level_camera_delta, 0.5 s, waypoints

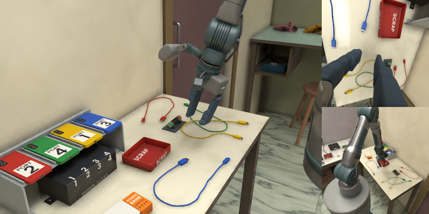R 89 407 847, -26 96 15, -70 -29 65, 36. Camera 526, 0 41 91, 100 1 0

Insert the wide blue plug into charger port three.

R464573412506507495500
